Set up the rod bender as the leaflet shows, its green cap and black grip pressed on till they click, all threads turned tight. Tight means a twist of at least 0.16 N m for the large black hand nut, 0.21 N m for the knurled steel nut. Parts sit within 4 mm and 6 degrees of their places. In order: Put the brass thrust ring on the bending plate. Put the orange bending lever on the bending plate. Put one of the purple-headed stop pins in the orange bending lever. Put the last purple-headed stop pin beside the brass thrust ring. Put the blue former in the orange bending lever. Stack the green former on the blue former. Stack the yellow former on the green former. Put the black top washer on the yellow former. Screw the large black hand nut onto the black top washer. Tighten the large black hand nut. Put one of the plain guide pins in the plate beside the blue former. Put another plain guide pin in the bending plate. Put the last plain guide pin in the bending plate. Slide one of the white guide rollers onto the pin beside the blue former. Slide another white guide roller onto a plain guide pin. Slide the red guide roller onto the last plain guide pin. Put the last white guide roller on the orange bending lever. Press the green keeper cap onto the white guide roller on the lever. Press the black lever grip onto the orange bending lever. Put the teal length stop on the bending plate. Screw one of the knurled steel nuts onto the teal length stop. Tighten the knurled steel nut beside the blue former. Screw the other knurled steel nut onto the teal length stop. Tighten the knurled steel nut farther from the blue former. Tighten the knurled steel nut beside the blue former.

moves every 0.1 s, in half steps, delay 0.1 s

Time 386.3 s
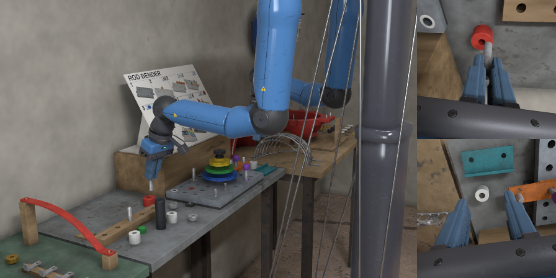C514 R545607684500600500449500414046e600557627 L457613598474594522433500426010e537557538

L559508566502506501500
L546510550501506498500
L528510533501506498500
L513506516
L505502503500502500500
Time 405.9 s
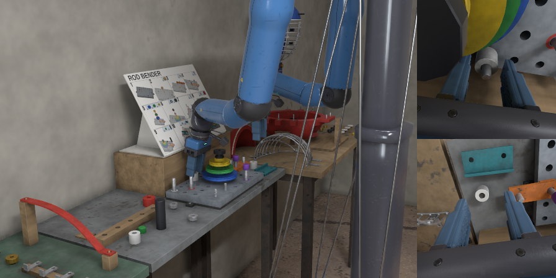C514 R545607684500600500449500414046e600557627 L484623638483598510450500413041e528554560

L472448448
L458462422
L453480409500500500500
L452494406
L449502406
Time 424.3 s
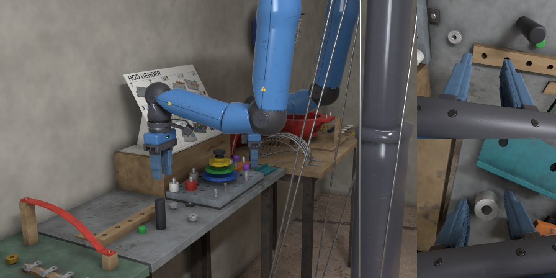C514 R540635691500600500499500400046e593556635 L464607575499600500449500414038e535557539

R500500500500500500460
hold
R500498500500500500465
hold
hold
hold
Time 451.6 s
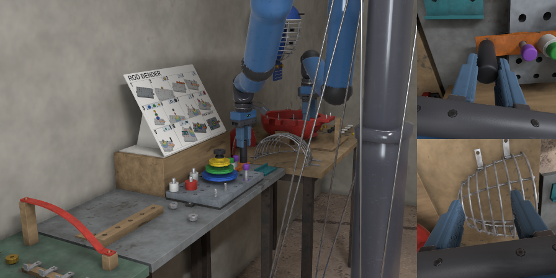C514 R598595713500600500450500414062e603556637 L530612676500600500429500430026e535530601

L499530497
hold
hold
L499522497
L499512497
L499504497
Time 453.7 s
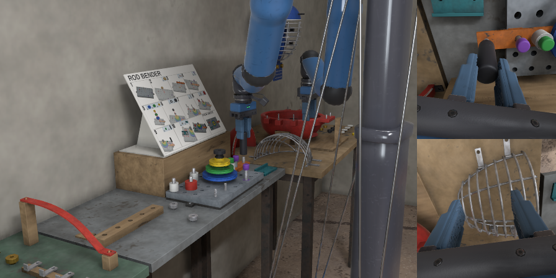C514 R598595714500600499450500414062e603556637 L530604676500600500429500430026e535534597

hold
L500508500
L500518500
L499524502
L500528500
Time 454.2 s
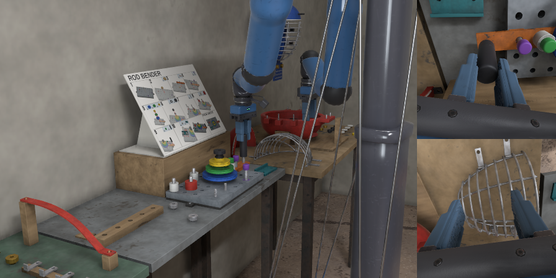C514 R598595714500600499450500414062e603556637 L529607676500600500429500430026e535533598

L500524500
L500518500
L500510500
hold
hold
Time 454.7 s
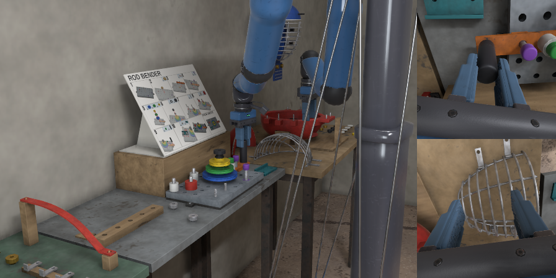C514 R598595714500600499450500414062e603556637 L529611676500600500429500430026e535532599

L500506500
L500514500
L500520500
L500526500
L498532499
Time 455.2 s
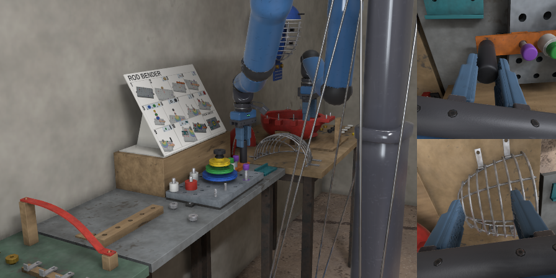C514 R598595713500600500450500414062e603556637 L530612676499600500429500430026e535530601

L499536497
L499538497
hold
hold
hold
L498526499
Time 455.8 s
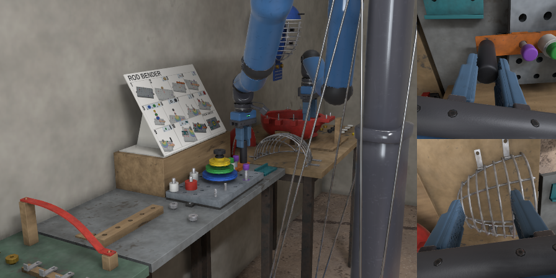C514 R598595713500600500450500414062e603556637 L529612676499600500429500430026e535530601

L498516499
L500504500
L501496498
L501494498
hold
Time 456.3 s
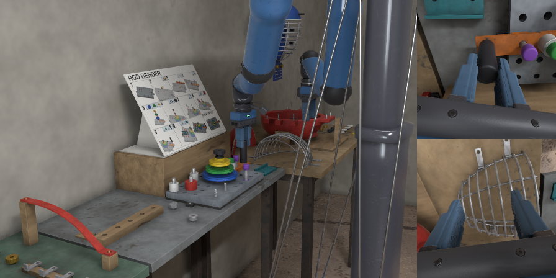C514 R598595714500600499450499414062e603557637 L529612676500600501429500430026e535533598

hold
L500494500500500500513
hold
hold
hold
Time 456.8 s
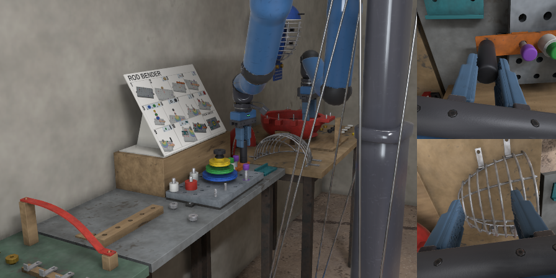C514 R598595714500600499450500414062e603556637 L529612676500600501429501430026e535533598

hold
hold
L501498498
R500498500501496498500 L501486498
R498496499501488498500 L498472499
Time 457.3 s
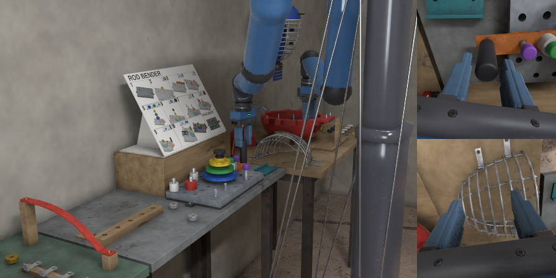C514 R598595714500600500450500413062e603556637 L530610676500600501429500430039e535533598

R492494494500480500500 L496462495500498500500
R486496488500472500500 L489458488500496500504
R474500481502466501500 L471466468498494499500
R464502471502464501500 L449476447498492499500
R450508460500462500500 L436486431500494500500
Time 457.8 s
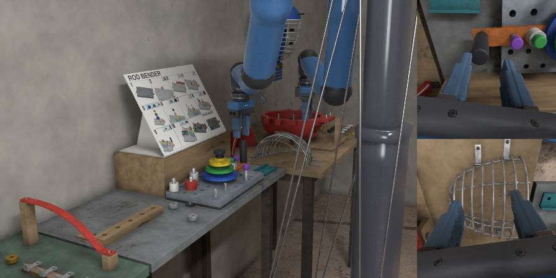C514 R593595711500600501473501404062e603557633 L525600671500600500431500427043e533540590

R438514452500462500500 L427490422500496500500
R428522445500464500500 L423496420499496502500
R423526442500464500500 L425498421499496502500
R427526444500464500500 L425500421500494500500
R432526447499464502500 L425502421498494499500
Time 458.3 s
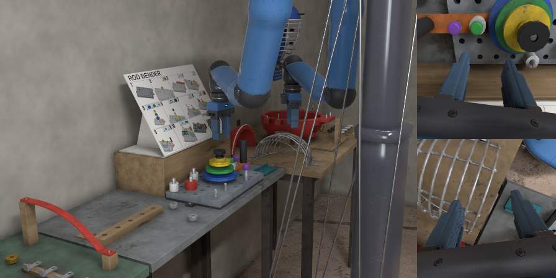C514 R575600696501600501509501400062e604557622 L504598650500600501435501424043e528549572

R437528451499464502500 L425502421497494501500
R440532453499464502500 L425500421499494502500
R446534459499464502500 L425500421499494502500
R452534463499462502500 L425500421499494502500
R459536468500462500500 L424502423500494500500
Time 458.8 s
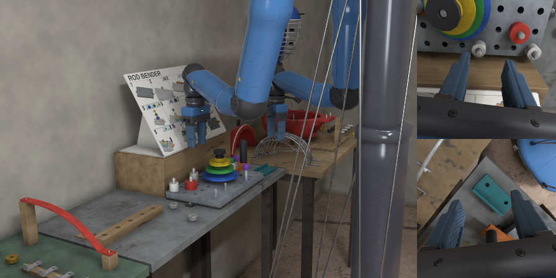C514 R558609683500600501543500410062e607557620 L483598627500600500439500420043e525553559

R464538474500464500500 L424502423500496500500
R471540478499464502500 L427500422499496502500
R478542483499464502500 L426502424499496502500
R486540488499466502500 L424504423499496502500
R490536493502468501500 L424508423499494502500
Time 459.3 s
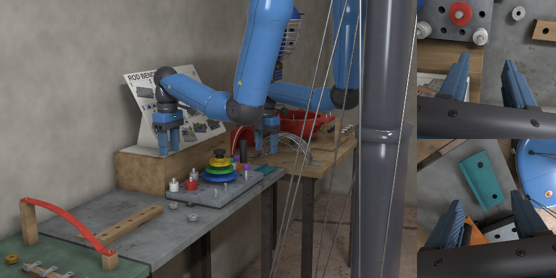C514 R550620676500600500572500431062e607557620 L462599605500600501443501418043e521554552

R495528497502476501500 L427514425498494499500
R498520499500486500500 L433520431498494499500
R500510500500494500500 L451528448499494502500
L471530468499494502500
L487518487499496502500
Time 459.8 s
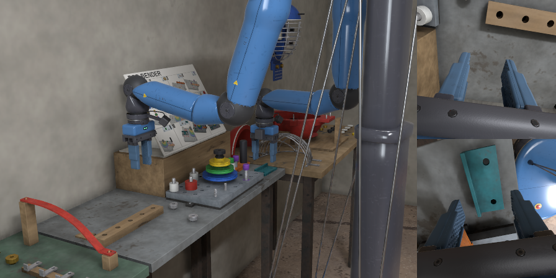C514 R549626676500600501582500443062e606557621 L445605587501600500448501415043e515553549

L497504498
L500500500
hold
hold
R498510499500498500500
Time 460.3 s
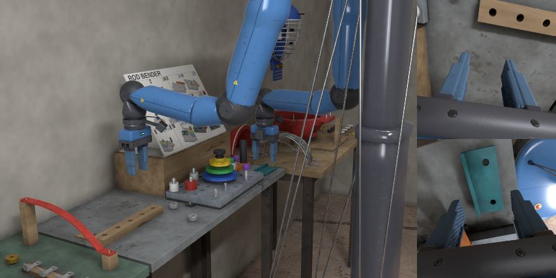C514 R549626676500600501582500443062e606557621 L444606586500600500449500414043e515553549

R500524500
R500536500
R501544498497500501500
R501540498
R500528500
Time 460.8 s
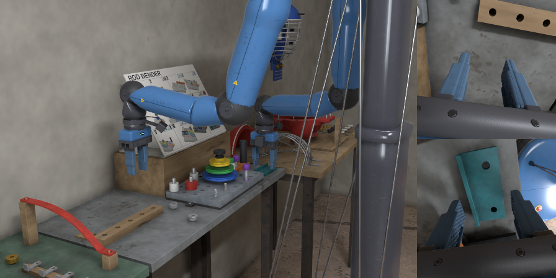C514 R549635676500600499583500444062e605557622 L444606586500600500449500414043e515553549

R500512500
R500502500
hold
R500500500500500500460
R500500500500500500460
R500500500500500500460
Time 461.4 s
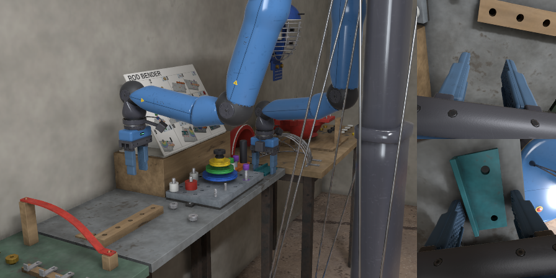C514 R549637676500600499583500444062e604557622 L444606586500600500449500414043e515553549

R500498500500500500460
R500498500500500500490
R500498500500500500490
R500498500500500500490
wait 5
R500482500
R499462497
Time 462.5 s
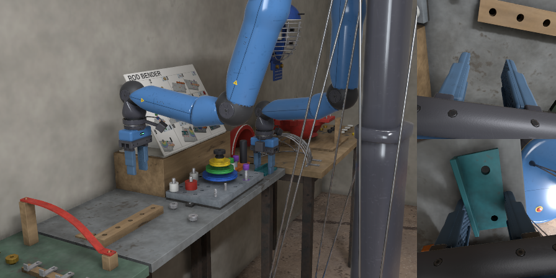C514 R549637676500600499583500444046e605557622 L444606586500600500449500414043e515553549

R498438489
R494418477500498500500
R487416455
R479426433500498500500
R474446416500496500500
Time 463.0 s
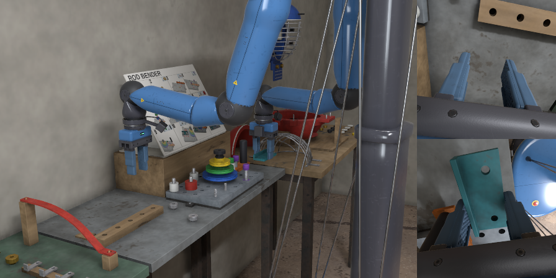C514 R547618668500600500583500445046e610557618 L444606586500600500449500414043e515553549

R469466405
R464480399
R461486400500498500500
R454490402
R448490405497498501500
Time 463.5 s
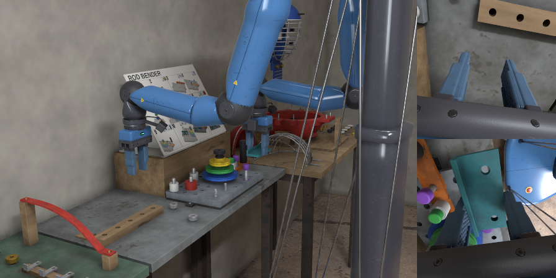C514 R537610642500600501585501447046e614557621 L444606586500600500449500414043e515553549

R441490408
R433490412
R428490416500498500500
R425492421
R423502425
